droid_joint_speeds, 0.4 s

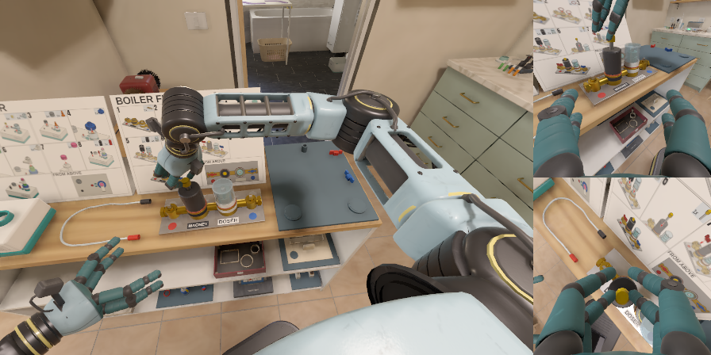R joints 88 27 -83 102 -110 77 -42, 523 3 167, 39 24 -89, 48 -88 -2, 14, tips 18 -15 131, 19 15 131, -19 16 132, -19 -16 131. L joints -28 17 15 135 83 -67 30, 380 147 99, 50 -81 -31, -85 -52 0, 112, tips 19 66 131, 19 -66 131, -19 -66 131, -19 66 131. Torso joints 698. Base. Head -27 49. Camera 122 -35 545, 59 -30 -75, -45 -89 0

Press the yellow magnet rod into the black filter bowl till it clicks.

[-0.03, 0.00, -0.03, 0.01, -0.04, -0.04, 0.01, 0.87, 0.000, 0.000, 0.000, 0.000, 0.000, 0.000, 0.000, -0.003, -0.002, 0.000, 0.003, 0.000, 0.00, 0.00, 0.00, 0.00, 0.00, 0.00, 0.00, 0.00, 0.000, 0.000, 0.000, 0.000, 0.000, 0.000, 0.000, 0.000, 0.000, 0.000, 0.000, 0.000, 0.000, 0.000, 0.000, 0.000, 0.00, 0.00]
